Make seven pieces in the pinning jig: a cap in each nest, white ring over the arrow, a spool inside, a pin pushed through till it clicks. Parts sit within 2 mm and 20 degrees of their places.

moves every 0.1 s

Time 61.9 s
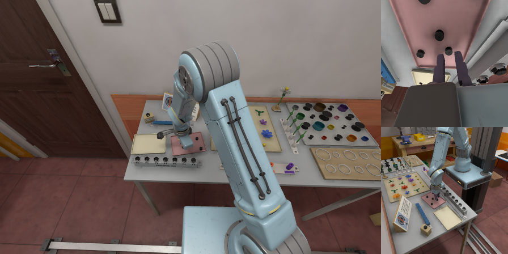C551 R490668361500600500545500411018e508547322

R500502500500496500500
R500504500500493500500
R500505500500494500500
R500504499
R500504500
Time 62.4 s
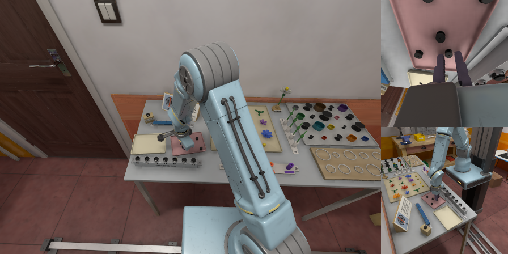C551 R490670361500600500552500415018e509548324

R500503500500500500495
hold
hold
hold
R500500500500500500497
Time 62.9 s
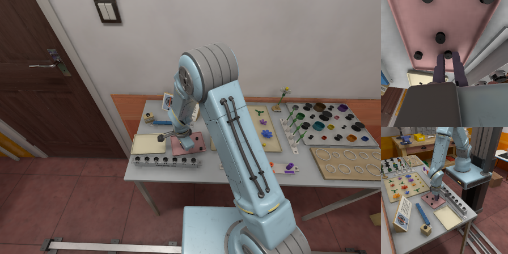C551 R490670361500600500552500415014e508549324

hold
R500500500500500500496
R500496500500500500508
R500491500500499500500
R499485497500496500500
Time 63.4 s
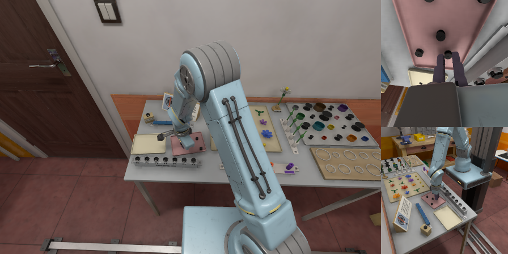C551 R490668361500600500553500415013e509547323

R497481493500492500500
R494478486500483500500
R492478479500474500500
R489481470500465500500
R487486466500460500500
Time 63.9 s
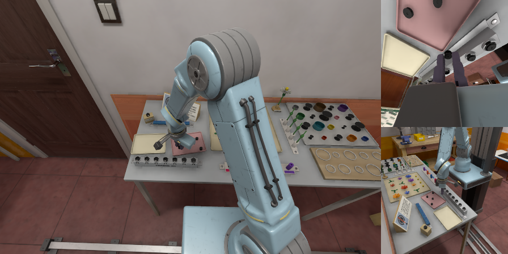C551 R486657349500600501586500448013e513538314

R488493467500461500500
R490499471500465500500
R492502479500474500500
R494504486499483500500
R497504493499491500500
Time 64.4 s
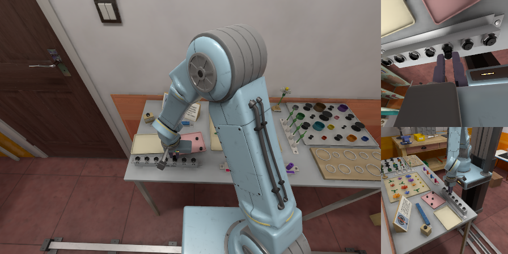C551 R482657337500600500600500496013e513535310

R499504498
hold
hold
hold
R501500500501500501500
R501502501502500502500
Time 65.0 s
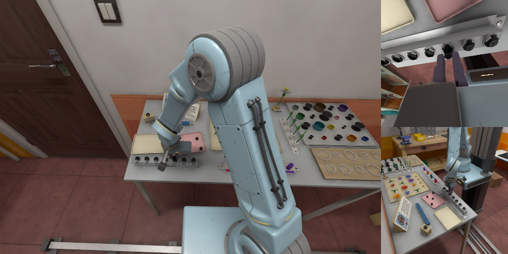C551 R482658337499600501600501497013e513536310

R500503500
R500504500
R500505500
R500506500
R499505500
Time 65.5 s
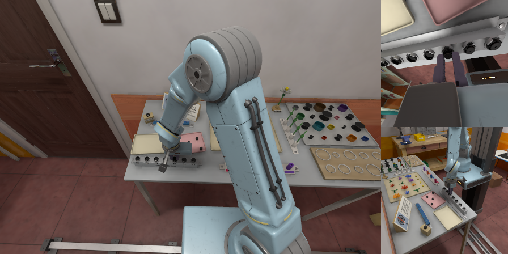C551 R482660337498600502600502497014e512537311

R500505500500500500510
R500503501500500500504
hold
hold
hold
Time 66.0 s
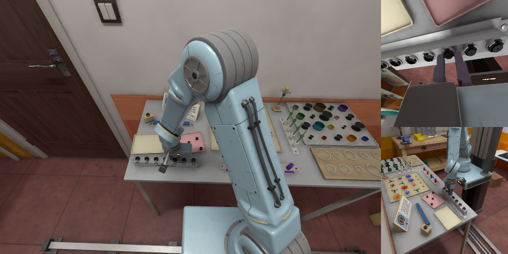C551 R481661337498600502600502497018e511538312

R500499500
R500498500
R501495502501497500500
R503492506500492500500
R508491515500482500500
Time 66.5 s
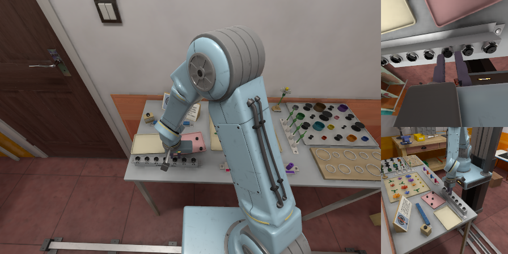C551 R482659339498600502600502503018e513537312

R514493524500472500500
R519497530500462499500
R522502534500456499500
R522509536500455499500
R521514533500459499500
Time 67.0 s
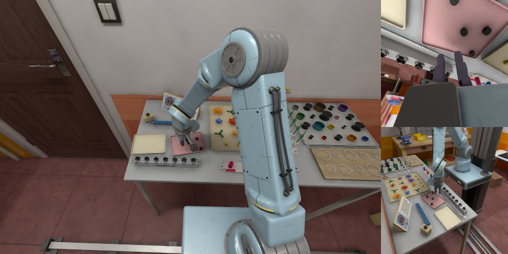C551 R493659356499600501570500572018e528541324

R516518525500468499500
R511519518500477499500
R505516510500487500500
R502512503
R500507500e500505504
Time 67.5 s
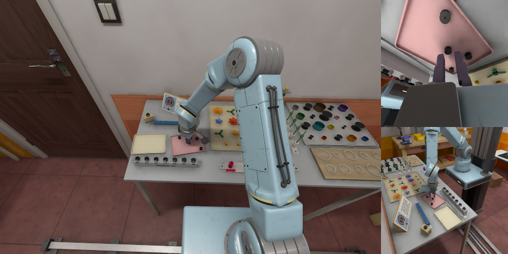C551 R497668363500600500545500589018e533549334

R499502500501500500500e501501501
hold
hold
R500502499
R500503499
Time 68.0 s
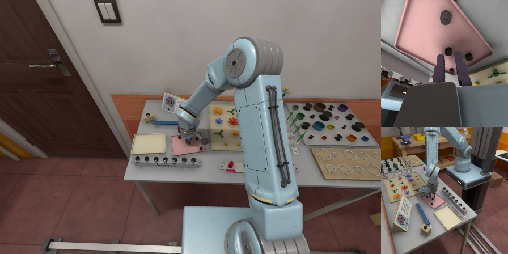C551 R497668363500600501545499589018e533550334

R500504500
R500505500
R500504500
R500503499499500499495
R500502500
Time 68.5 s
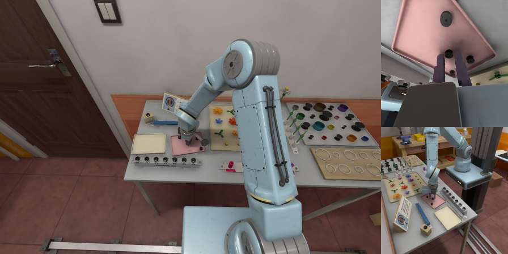C551 R497670363501600500545500589014e532551335

hold
R500500500501500500497
hold
R500500500
R500499501500501500496
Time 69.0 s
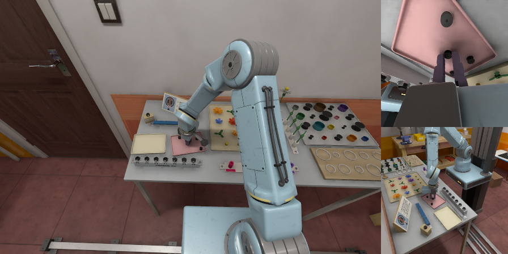C551 R497670363501600501545499589013e531551335

R500495500500501500508
R500491499
R497485496500504500500
R492479492499510500500
R483476484500520500500
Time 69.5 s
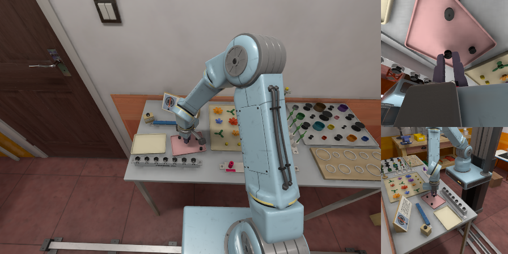C551 R495662360501600500556499583013e532547331

R476477477500529500500
R469483470500537500500
R466488466500543500500
R465494466500543500500
R468499469500540500500
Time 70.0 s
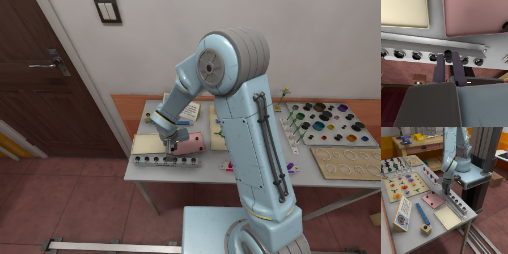C551 R478655344500600501597499525013e517538316

R476503476500532500500
R484504484500521501500
R492504491500511501500
R497504497500504500500
hold
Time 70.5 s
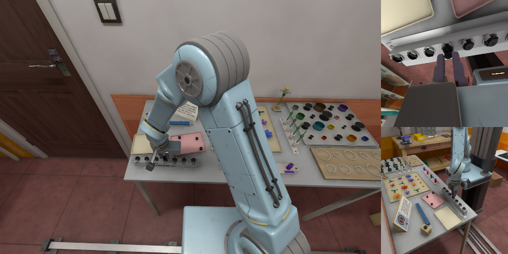C551 R471657337500600501600500497013e508538310

hold
hold
R501501500500500501500
R501502500
R501503500
R500504500501500500500
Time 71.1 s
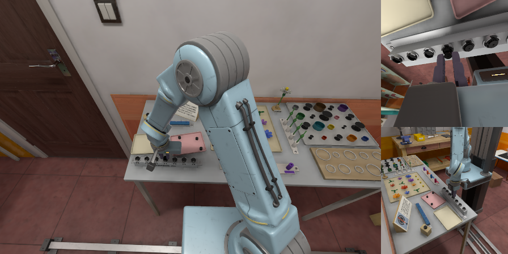C551 R472658337499600501600501497013e508539311

R500505500
R500506500
R500505500
R500505500500500500510
R500504501500500500504
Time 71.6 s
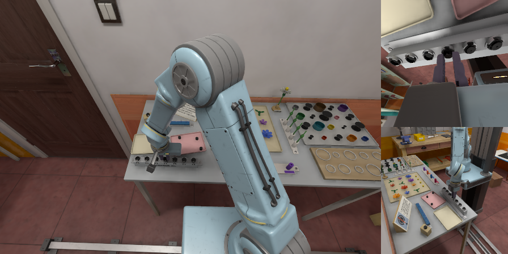C551 R472660337499600502600501497017e506540312

hold
R499499500
R499497500500499500500
R500495503500498500500
R503493507500496500500
